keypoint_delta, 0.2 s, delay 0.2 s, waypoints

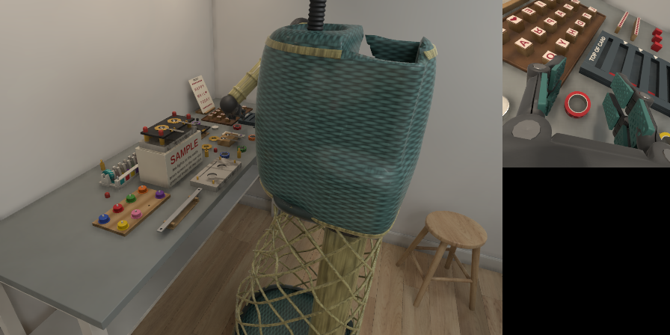R -67 643 1740, 14 53 83, 99 1 -17, 62. Base. Camera 1575, 1 49 87, 100 -2 0

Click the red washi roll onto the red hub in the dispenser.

R501549502 B500500500
